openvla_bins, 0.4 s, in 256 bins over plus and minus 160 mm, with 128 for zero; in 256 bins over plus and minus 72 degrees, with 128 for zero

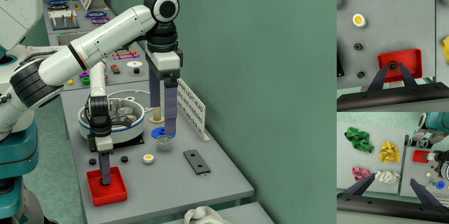R -15 7 972, 0 88 47, -27 -45 85, 128. L -210 211 1362, 0 89 47, 31 44 -84, 46. Camera 866, 0 -88 -47

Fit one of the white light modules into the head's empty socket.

128 128 128 128 128 128 255 162 95 149 128 128 128 99
